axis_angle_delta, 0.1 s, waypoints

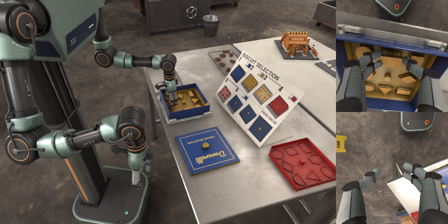R 402 -340 185, 0 0 -100, 0 100 0, 50, tips 0 -34 145, 12 33 146, -12 33 146. L 392 234 47, 1 -1 -100, -52 85 -1, 43, tips 0 30 145, 12 -31 147, -12 -28 146. Base. Camera 584 -742 822, -16 74 -65, 98 18 -4

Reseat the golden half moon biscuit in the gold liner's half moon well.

right position: 0.0 0.0 0.0; rotation: -0.49 -0.87 0.03 0.1; gripper: 4.9; thumb: 0.0 0.0 0.0; index: 0.0 0.0 0.0; middle: 0.0 0.0 0.0
left position: -0.1 0.0 0.3; rotation: 0.20 0.58 -0.79 1.0; gripper: 2.9; thumb: 0.0 -0.5 -0.1; index: 0.0 0.6 0.0; middle: 0.0 0.2 0.0
base: 0.0 0.0 0.0
